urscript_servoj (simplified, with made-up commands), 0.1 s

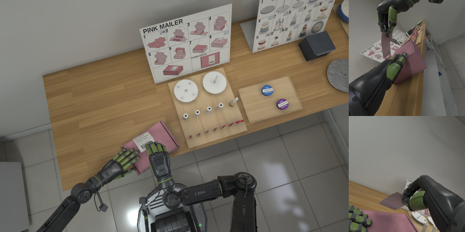R joints 40 33 -76 127 -42 -82 91, 486 -60 178, 81 15 -57, 59 -13 80, 0, tips 15 39 124, 21 50 124, 5 53 126, -13 48 121, -28 49 109. L joints 49 53 -77 104 98 -22 -42, 444 86 22, 16 -35 -92, -36 85 -39, 30, tips 55 -104 74, 27 -143 97, 4 -154 102, -18 -145 97, -40 -123 85. Torso joints 473. Base. Camera 386 -141 1050, 22 -6 -97, -30 -95 0
right: servoj([0.7023, 0.5826, -1.3240, 2.2137, -0.7355, -1.4245, 1.5802])
right: rq_move(255)
right: set_thumb([0.015, 0.039, 0.124])
right: set_index([0.021, 0.050, 0.124])
right: set_middle([0.005, 0.053, 0.126])
right: set_ring([-0.013, 0.048, 0.121])
right: set_little([-0.028, 0.049, 0.109])
left: servoj([0.8621, 0.9223, -1.3460, 1.8176, 1.7063, -0.3782, -0.7402])
left: rq_move(176)
left: set_thumb([0.055, -0.104, 0.074])
left: set_index([0.027, -0.143, 0.097])
left: set_middle([0.004, -0.154, 0.102])
left: set_ring([-0.018, -0.145, 0.097])
left: set_little([-0.040, -0.123, 0.085])
set_torso([0.473])
set_base([0.000, 0.000, 0.0000])

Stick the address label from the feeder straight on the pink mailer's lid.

right: servoj([0.7110, 0.6104, -1.3609, 2.2007, -0.7706, -1.3773, 1.5415])
right: set_thumb([0.015, 0.043, 0.123])
right: set_index([0.021, 0.047, 0.123])
right: set_middle([0.005, 0.052, 0.125])
right: set_ring([-0.013, 0.049, 0.121])
left: servoj([0.8773, 0.9157, -1.3659, 1.8077, 1.6766, -0.3970, -0.7028])
left: rq_move(186)
left: set_index([0.027, -0.141, 0.099])
left: set_middle([0.005, -0.149, 0.107])
left: set_ring([-0.018, -0.141, 0.102])
left: set_little([-0.040, -0.123, 0.084])
